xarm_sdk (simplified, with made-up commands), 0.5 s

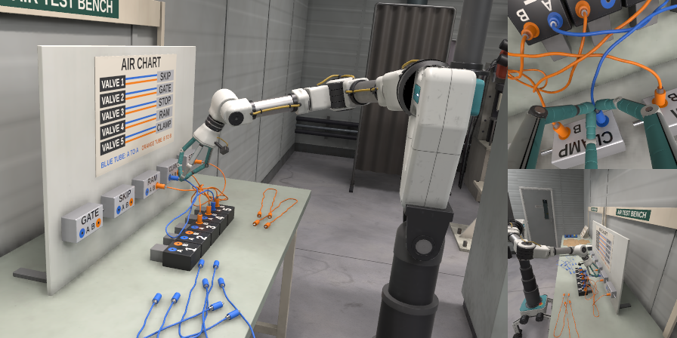R 710 -416 144, 46 0 -89, 68 64 35, 2, tips 0 -3 199, 9 6 199, -7 2 198. Base. Camera 153 1034 607, 21 -94 -26, -97 -23 7
arm.set_servo_cartesian([710.4, -416.4, 143.8, 158.2, 17.1, 126.8])
arm.set_gripper_position(8)
arm.move_thumb(0.0, -3.1, 199.2)
arm.move_index(9.4, 5.5, 198.5)
arm.move_middle(-7.3, 1.8, 197.6)
base.move(0.0, 0.0, 0.0)

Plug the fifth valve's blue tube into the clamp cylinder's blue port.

arm.set_servo_cartesian([721.9, -415.1, 146.3, 157.9, 17.2, 126.7])
arm.set_gripper_position(0)
arm.move_thumb(0.0, 5.0, 196.2)
arm.move_index(1.7, 1.3, 195.9)
arm.move_middle(-1.8, 1.7, 196.1)
